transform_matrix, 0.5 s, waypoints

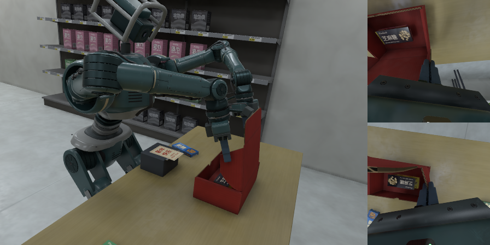R 535 -134 190, 31 7 -95, 36 -93 5, 2. L 535 125 189, 31 -7 -95, 35 93 5, 2. Base. Camera 710 -808 534, -41 84 -34, 88 47 9
right matrix: 0.880 0.355 0.314 0.535 0.353 -0.933 0.066 -0.134 0.316 0.053 -0.947 0.190; gripper: 0.002
left matrix: -0.882 0.354 0.310 0.535 0.351 0.934 -0.066 0.125 -0.313 0.051 -0.948 0.189; gripper: 0.002
base: 0.000 0.000 0.000

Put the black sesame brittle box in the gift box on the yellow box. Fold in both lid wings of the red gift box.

right matrix: 0.783 -0.097 0.614 0.499 -0.098 -0.995 -0.033 -0.107 0.614 -0.034 -0.789 0.162; gripper: 0.000
left matrix: -0.783 -0.094 0.614 0.500 -0.100 0.995 0.026 0.097 -0.613 -0.041 -0.789 0.162; gripper: 0.000
